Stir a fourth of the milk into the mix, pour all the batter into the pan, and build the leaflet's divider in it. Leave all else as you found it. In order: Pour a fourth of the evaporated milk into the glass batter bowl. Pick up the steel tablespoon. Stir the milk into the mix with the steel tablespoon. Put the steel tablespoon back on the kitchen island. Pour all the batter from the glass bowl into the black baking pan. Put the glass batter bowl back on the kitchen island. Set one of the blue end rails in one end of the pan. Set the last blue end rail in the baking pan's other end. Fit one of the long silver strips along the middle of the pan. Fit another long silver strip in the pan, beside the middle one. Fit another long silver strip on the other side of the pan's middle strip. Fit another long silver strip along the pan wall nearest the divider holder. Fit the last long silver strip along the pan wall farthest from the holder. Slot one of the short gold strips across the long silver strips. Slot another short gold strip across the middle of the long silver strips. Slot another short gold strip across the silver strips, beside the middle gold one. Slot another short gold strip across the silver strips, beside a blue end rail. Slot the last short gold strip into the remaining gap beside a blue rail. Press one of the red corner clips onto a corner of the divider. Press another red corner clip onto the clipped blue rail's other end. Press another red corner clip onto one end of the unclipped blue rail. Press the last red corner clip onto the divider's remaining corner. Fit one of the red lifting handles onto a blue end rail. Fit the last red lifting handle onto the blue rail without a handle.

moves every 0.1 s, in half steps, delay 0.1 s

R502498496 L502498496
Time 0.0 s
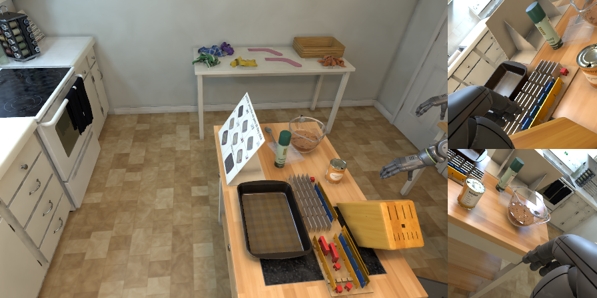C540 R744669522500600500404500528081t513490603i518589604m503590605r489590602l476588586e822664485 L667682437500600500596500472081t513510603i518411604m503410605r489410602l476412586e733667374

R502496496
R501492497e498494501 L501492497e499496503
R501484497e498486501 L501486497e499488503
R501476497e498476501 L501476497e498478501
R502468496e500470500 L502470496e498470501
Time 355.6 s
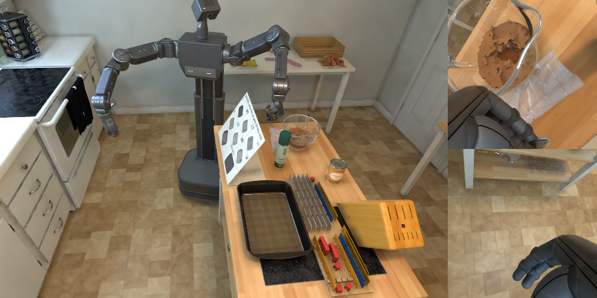C540 R350733568463585536563552442030t513518605i520560605m505561605r492534555l482533550e363655631 L566699556445582515416447486000t513467604i519460604m505457605r491464547l482464543e572614614

L514376504490500501500e500456549
L524378508478502501500e508456564
L532400508466502498500
L537426509459502498500
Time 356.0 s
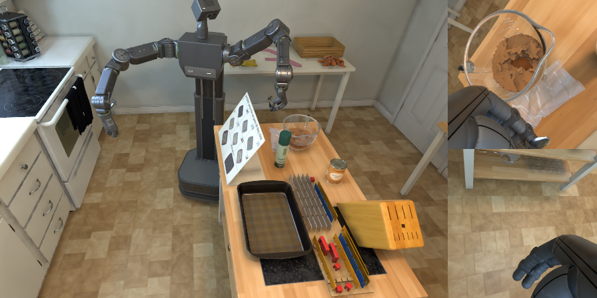C540 R350733568463585536563552442030t513518605i520560605m505561605r492534555l482533550e363655631 L568682556445583511417446489000t513467604i520460604m505457605r491464547l482464543e573607622

L537448509454502498500
L538460507454504498500
L538468507453504497500
L538470507453504497500
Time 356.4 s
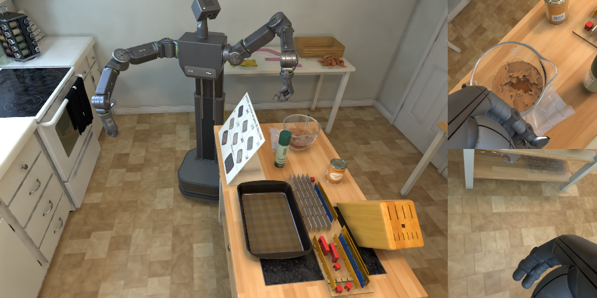C540 R350733568463585536563552442030t513518605i520560605m505561605r492534555l482533550e363655631 L575671557446583490416446505000t513467604i520460604m505457604r491464547l482464543e578604638

L535472508453502497500
L535472508453502497500e519510573
L537474509452502498500e516512569
L538474507452502498500
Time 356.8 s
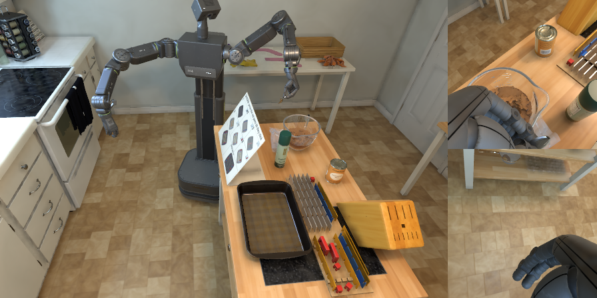C540 R350733568463585536563552442030t513518605i520560605m505561605r492534555l482533550e363655631 L582666557447578467415451521000t513467604i520460604m505457604r491464547l482464543e583606652

L538474507453502497500
L538474507453502497500
L538474507453502497500
L538474507452502498500
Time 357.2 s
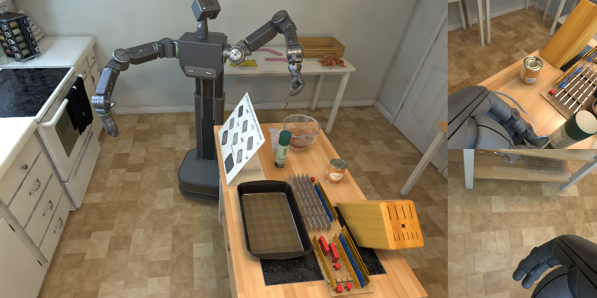C540 R350733568463585536563552442030t513518605i520560605m505561605r492534555l482533550e363655631 L588661557447567447415461535000t514467604i520459604m505458604r491464547l482464543e586609663

L538474507453502497500
L536476506453502497500
L537476504453502497500
L537480504452502498500
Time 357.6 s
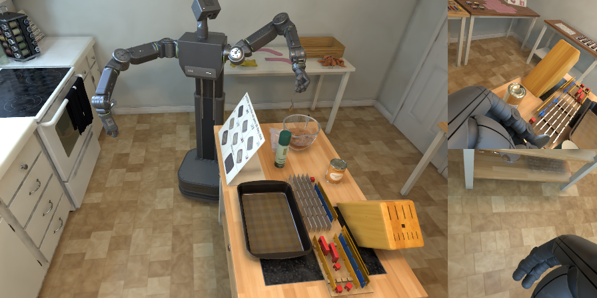C540 R350733568463585536563552442030t513518605i520560605m505561605r492534555l482533550e363655631 L595657557447550431415474546000t514468604i520459604m505459604r491464547l482464543e588614671

L539488505452502498500m498517487
L537504504454502498500e527558514
L530544505463502498500e523546493
L518588504475502499500e522536471
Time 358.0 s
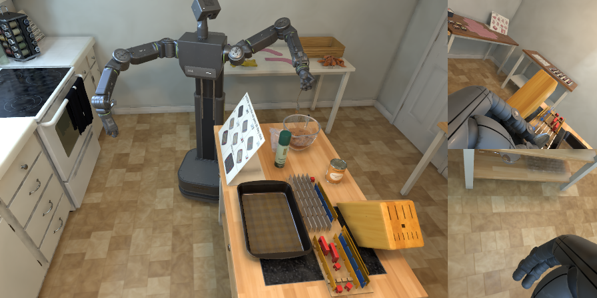C540 R350733568463585536563552442030t513518605i520560605m505561605r492534555l482533550e363655631 L601654557446529421416489553000t515468604i520459605m505459603r491464547l482464543e592623676

L507620504e520528456
L497634505t507464476i494520488m498516488
L489636507
L481634512
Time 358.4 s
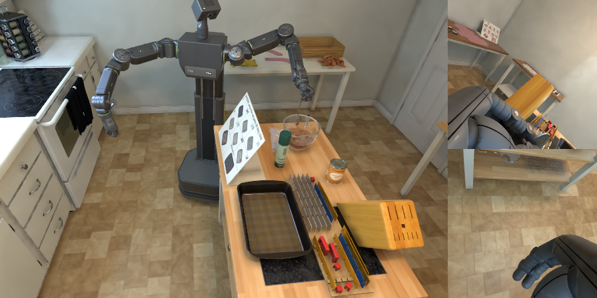C540 R350733568463585536563552442030t513518605i520560605m505561605r492534555l482533550e363655631 L603671557445520419417496555000t515468604i520459605m505459603r491464547l482464543e596629670

L473616514500498500500
L466590509
L467554489
L473524467
